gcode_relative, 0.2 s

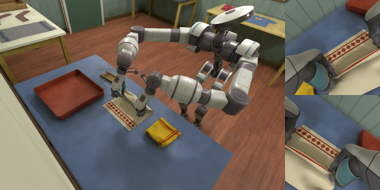R 830 -289 57, -31 0 -95, 95 -1 -31, 2, tips 21 52 151, 30 69 155, 6 80 153. L 830 -85 57, -30 0 -95, -95 1 30, 0, tips 21 -53 152, 30 -69 155, 6 -70 152. Base. Camera 1374 351 877, -55 -46 -70, -69 72 8

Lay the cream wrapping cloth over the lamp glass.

T1 G91 G1 X0.9 Y0.5 Z0.1 A0.0 B0.0 C0.0 S44.9
T1 M100 (thumb) -1.5 -41.6 7.6
T1 M100 (index) 0.8 38.8 6.6
T1 M100 (middle) 0.0 25.3 3.6
T2 G91 G1 X0.0 Y0.0 Z0.0 A0.0 B0.0 C0.0 S40.7
T2 M100 (thumb) -1.4 42.6 7.8
T2 M100 (index) 0.4 -39.2 7.0
T2 M100 (middle) 0.0 -32.8 4.9
